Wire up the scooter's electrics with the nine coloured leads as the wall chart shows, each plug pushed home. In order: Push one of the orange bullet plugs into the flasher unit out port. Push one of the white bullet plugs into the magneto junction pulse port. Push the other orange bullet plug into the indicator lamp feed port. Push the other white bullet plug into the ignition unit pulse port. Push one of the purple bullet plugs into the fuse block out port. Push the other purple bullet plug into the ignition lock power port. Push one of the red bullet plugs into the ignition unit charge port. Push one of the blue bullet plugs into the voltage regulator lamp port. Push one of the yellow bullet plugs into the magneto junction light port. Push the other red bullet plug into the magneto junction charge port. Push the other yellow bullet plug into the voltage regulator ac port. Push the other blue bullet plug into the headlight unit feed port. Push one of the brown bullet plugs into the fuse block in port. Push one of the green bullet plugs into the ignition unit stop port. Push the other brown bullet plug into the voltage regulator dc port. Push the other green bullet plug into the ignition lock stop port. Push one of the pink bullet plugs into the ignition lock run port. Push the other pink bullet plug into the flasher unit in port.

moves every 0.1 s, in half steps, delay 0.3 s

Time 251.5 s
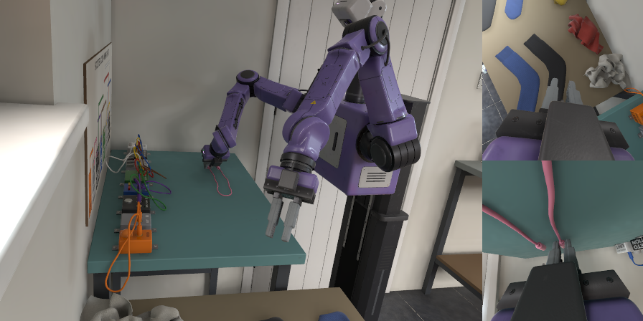C518 R480632620474570566407500463010e512552655 L525594414480584449408501538020e574499498

R508426424475530493500e491450464
R510442405468536492500e484452453
R512452394462542493500e482458452
R512462386459544493500e481466454
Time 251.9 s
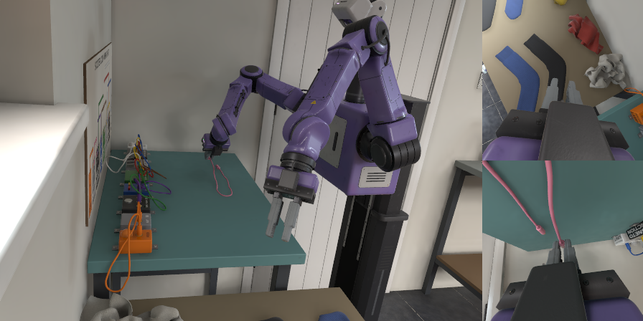C518 R481621617478574564405499468010e515547655 L525594414480584449408501538020e574499499

R512468384458546494500e483474458
R512472381457546499500e483482461
R510474380458546502500e487486466
R509476378456546503500e487492469
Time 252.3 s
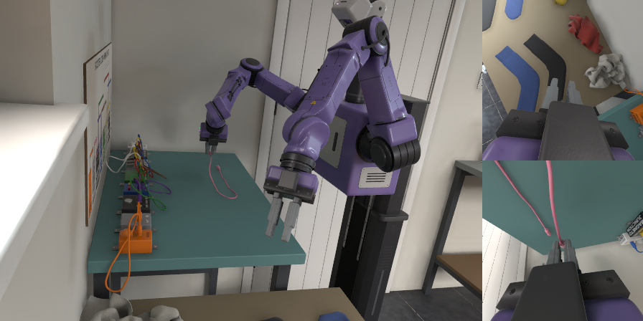C518 R482612602493585552401499488010e512540648 L525594414480584449408501538020e574499499

R506478379457544506500e488494470
R502480378457544509500e487496471
R497482377457546512500e488496470
R493486376459546513500e487498469
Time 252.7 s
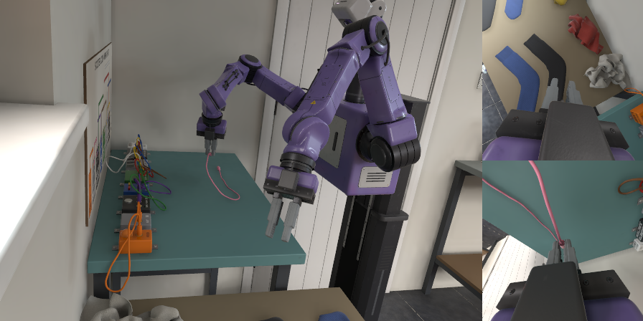C518 R484608583503594533401499513010e510537642 L525594414480584449408501538020e574499499

R487488376459546516500e487498466
R483490378462544518500e486498463
R479492377462544521500e486496457
R475494379464544522500e488494451
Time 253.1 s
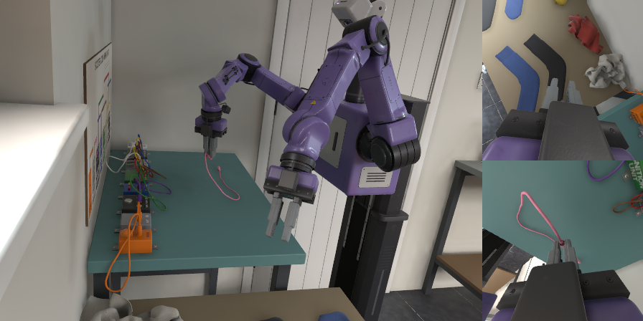C518 R484605565503599511407499536010e508536637 L525594414480584449408501538020e574499499

R469496380464544525500e487492446
R462496382466544526500e489490437
R457496385469544529500e491488431
R447496390470544530500e495486424
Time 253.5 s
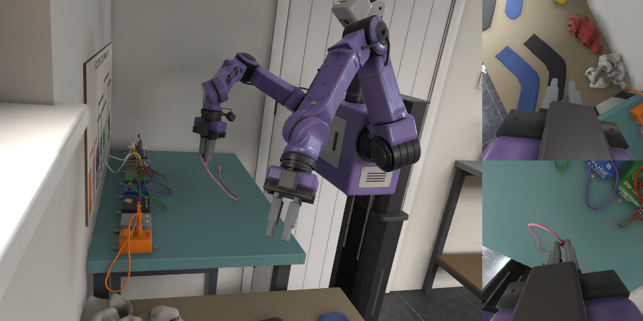C518 R481604546494600492418499557010e505535630 L525594414480584449408501538020e574499499

R439496394471544533500e497486418
R427494402472544534500e501488413
R421494410475544537500e503492410
R411496420478542536500
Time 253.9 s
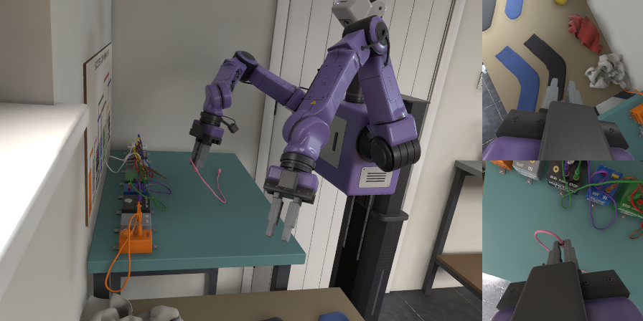C518 R475603528477595480434499575010e504533620 L525594414480584449408501538020e574499499

R405500430481542536500
R401512438484540536500
R403526445486536533500e506534404
R416546455490528528500e501548416
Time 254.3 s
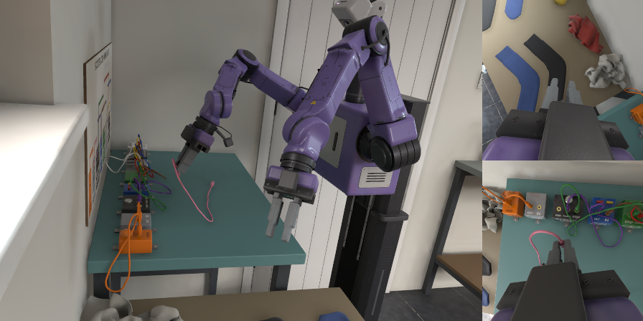C518 R463602514455586477453499588010e504531606 L525594414480584449408501538020e574499499

R432560466494520521500
R454566478
R472564487
R485550493497502503500
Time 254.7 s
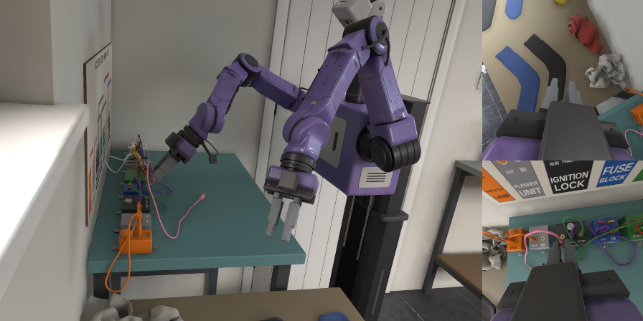C518 R448605505437576482472500596010e505535591 L525594414480584449408501538020e574499499

R491536498
hold
R499510502
R499504502
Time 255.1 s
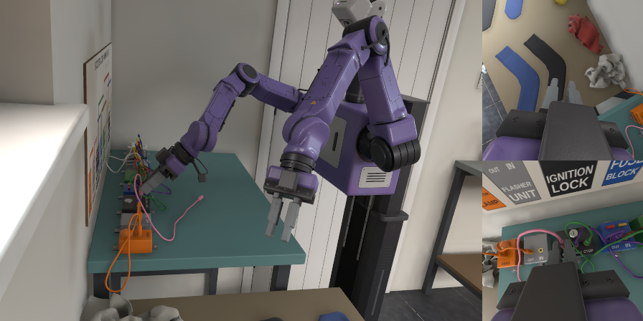C518 R442615502433572484477500597010e505542584 L525594414480584449408501538020e574499499

hold
hold
hold
R500506500502500501500
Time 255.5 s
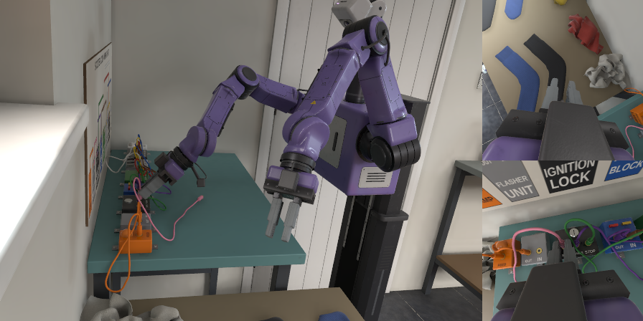C518 R442618502432572484477501597010e505543583 L525594414480584449408501538020e574499499

R498512499
R498518499
R498520499
R500524500
R500528500e497516500
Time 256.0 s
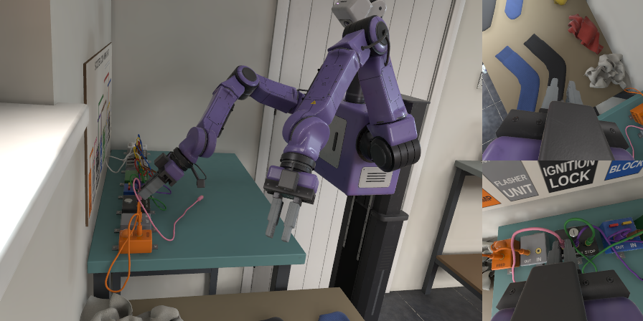C518 R442618502432572484477500597010e505544583 L525594414480584449408501538020e574499499

R502532501e494524495
R502538501500500500500
R499534502
R499532502
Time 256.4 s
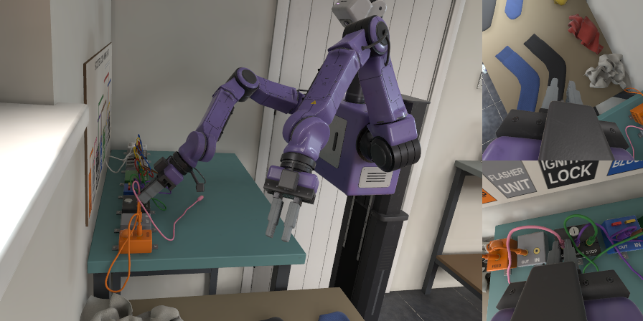C518 R441621502432571484477500597010e504545582 L525594414480584449408501538020e574499499

hold
hold
hold
R500512500
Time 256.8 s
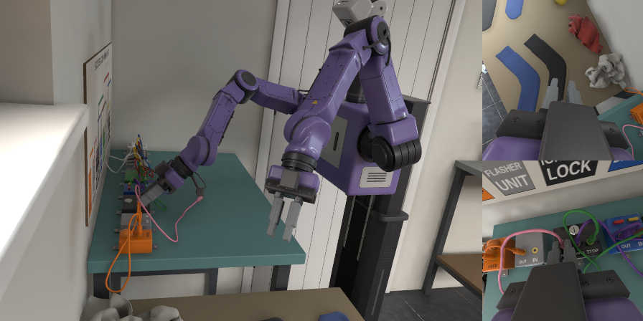C518 R442623502430569483477500597010e504547582 L526594414480584449408500538020e574499498

R499504502
R500502500
hold
hold
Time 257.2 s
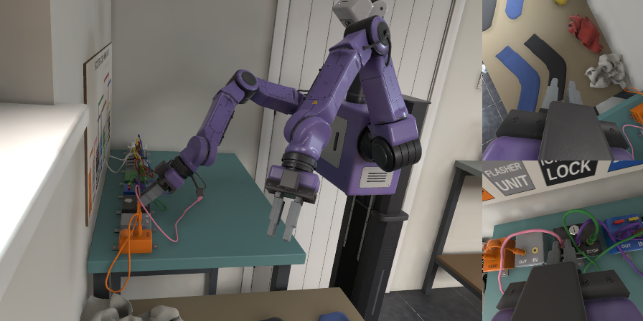C518 R442623502430569483477500597010e504547582 L526594414480584449408500538020e574499498

R500502500501500498510
R500502500501500498506
R502498501
R516482505
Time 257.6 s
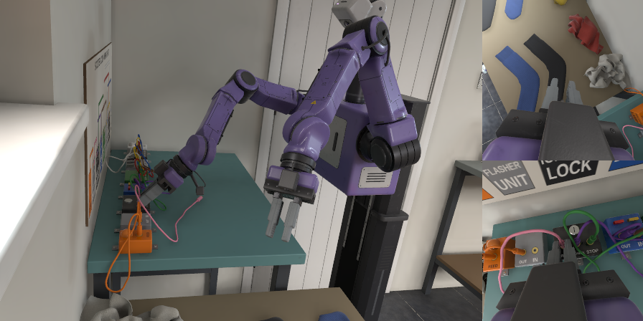C518 R442623502431571484477500597015e504547582 L525594414480584449408501538020e574499499

R534464509501498498500
R553446517505490484500
R564436526511480468500e493454566
R569434535518468450500e484470580
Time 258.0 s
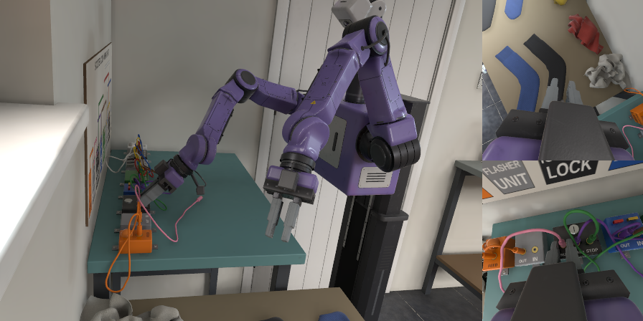C518 R442622502432571484477500597016e504546582 L525594414480584450408501538020e574499499

R567440544523460436504e481490580
R564450552528452430500e482506563
R564460557532450428500e486516540
R563470562537448429500e489522514
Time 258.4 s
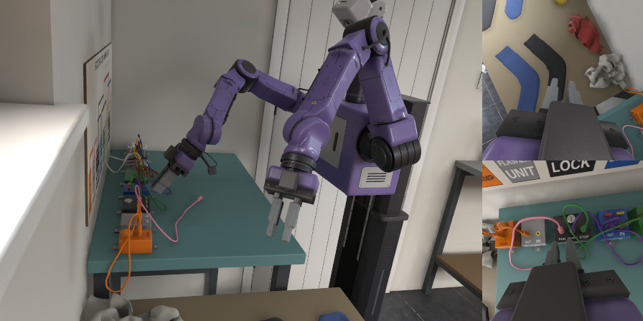C518 R452613506446582482467498594016e504539590 L525594414480584450408501538020e574499498

R565478563543448432500e494524485
R562488566547450435500
R561500565552450439500
R558512562557450443500
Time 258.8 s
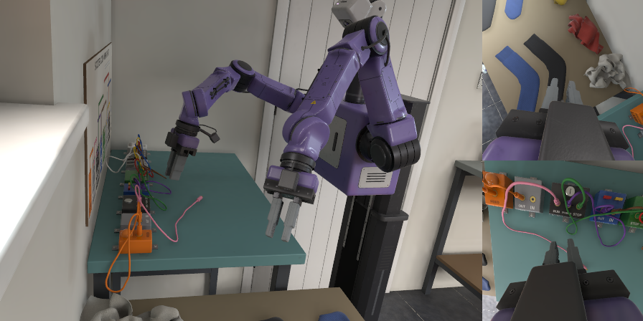C518 R462607515483598489444499583020e501540598 L525594414480584450408501538020e574499499

R555524560560448445500
R548536555563448451500
R541548551565450455500
R532560544566452463500
